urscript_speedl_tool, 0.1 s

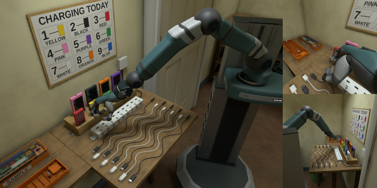R -180 624 666, -22 84 -49, -92 -2 38, 16, tips 17 25 106, 17 69 108, 6 43 74. Base. Camera 749, 0 59 81, 100 0 0

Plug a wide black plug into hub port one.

speedl(in_tool([-0.047, -0.006, 0.072, 0.00, 0.00, 0.00]), a=5)
rq_move(213)
set_thumb([0.000, 0.000, 0.000])
set_index([0.000, 0.000, 0.000])
set_middle([0.000, 0.000, 0.000])
set_base([0.000, 0.000, 0.00])
